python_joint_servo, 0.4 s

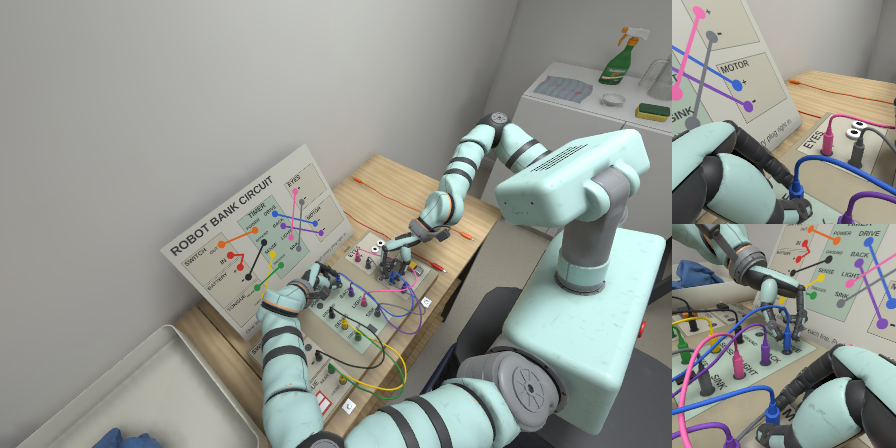R joints 114 50 -82 127 67 -44 123, 414 113 906, -33 60 -73, 88 48 -1, 6, tips 13 26 104, 13 52 105, 6 37 63. L joints 134 92 -126 108 -26 47 143, 513 208 906, -37 -57 -73, -84 55 0, 4, tips 13 -26 104, 13 -50 106, 6 -36 62. Torso joints 104. Base. Camera 221 446 1568, 48 -43 -77, -74 -67 -9
right.servo_j([1.981, 0.864, -1.425, 2.212, 1.171, -0.767, 2.140])
right.gripper.move(0.006)
right.move_thumb(0.013, 0.026, 0.104)
right.move_index(0.013, 0.052, 0.105)
right.move_middle(0.006, 0.037, 0.063)
left.servo_j([2.344, 1.613, -2.204, 1.882, -0.447, 0.822, 2.496])
left.gripper.move(0.004)
left.move_thumb(0.013, -0.026, 0.104)
left.move_index(0.013, -0.050, 0.106)
left.move_middle(0.006, -0.036, 0.062)
torso.move(0.104)
base.move(0.000, 0.000, 0.000)

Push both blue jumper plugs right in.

right.servo_j([1.977, 0.863, -1.423, 2.213, 1.159, -0.771, 2.144])
right.gripper.move(0.002)
right.move_index(0.014, 0.047, 0.105)
left.gripper.move(0.000)
left.move_thumb(0.015, -0.044, 0.099)
left.move_index(0.017, -0.030, 0.098)
left.move_middle(0.006, -0.036, 0.060)
